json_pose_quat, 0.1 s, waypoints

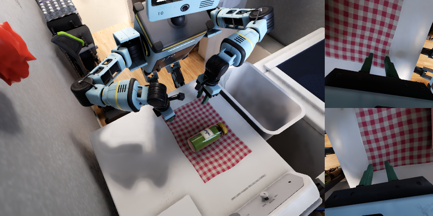R 457 -250 38, -1 21 -98, 100 -1 -1, 34. L 456 -58 34, -1 -20 -98, -100 1 1, 33. Base. Camera 820 -438 776, -48 21 -85, 49 87 -6
{"right": {"position": [0.457, -0.250, 0.038], "rotation": [0.079, -0.707, -0.699, -0.071], "gripper": 0.034}, "left": {"position": [0.456, -0.058, 0.034], "rotation": [0.074, 0.701, -0.705, 0.069], "gripper": 0.033}, "base": [0.000, 0.000, 0.000]}

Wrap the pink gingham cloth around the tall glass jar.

{"right": {"position": [0.457, -0.246, 0.026], "rotation": [0.075, -0.707, -0.700, -0.069]}, "left": {"position": [0.456, -0.056, 0.025], "rotation": [0.072, 0.703, -0.705, 0.068]}}
